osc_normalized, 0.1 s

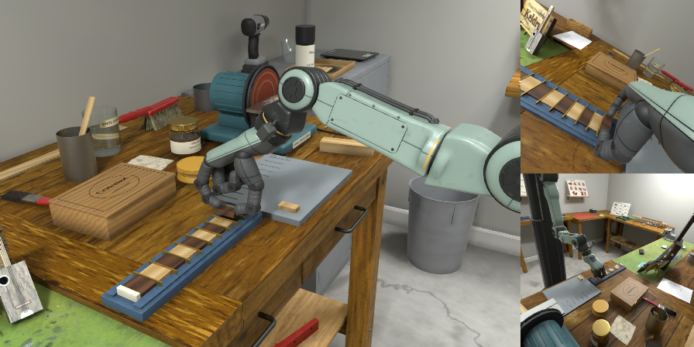R 648 38 36, -2 17 -99, 100 6 -1, 19, tips 23 30 129, 23 81 131, 8 54 76, -13 51 68. Base. Camera 151 649 463, 52 -75 -41, -83 -56 -2

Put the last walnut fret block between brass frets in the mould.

[0.002, 0.001, -0.009, 0.000, 0.000, 0.000, 0.94, 0.000, 0.000, 0.000, 0.000, 0.000, 0.000, 0.000, 0.000, 0.000, 0.000, 0.000, 0.000, 0.000, 0.000, 0.000]
